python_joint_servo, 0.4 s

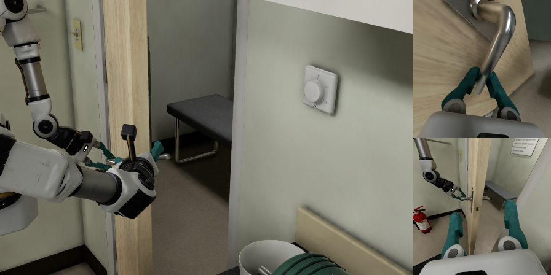R joints 109 68 65 136 31 44 23, 365 -197 1156, 52 85 -8, 80 -45 39, 72. L joints 34 52 23 134 -38 -45 -81, 443 130 984, 70 -43 -57, -68 -15 -72, 9. Torso joints 805. Camera -107 -1111 1639, 53 75 -40, 82 -57 2
right.servo_j([1.898, 1.183, 1.135, 2.374, 0.542, 0.764, 0.394])
right.gripper.move(0.072)
left.servo_j([0.598, 0.912, 0.396, 2.331, -0.667, -0.788, -1.412])
left.gripper.move(0.009)
torso.move(0.805)

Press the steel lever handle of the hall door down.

right.servo_j([1.890, 1.188, 1.129, 2.366, 0.540, 0.764, 0.393])
left.servo_j([0.665, 1.112, 0.500, 2.142, -0.815, -0.702, -1.154])
left.gripper.move(0.000)
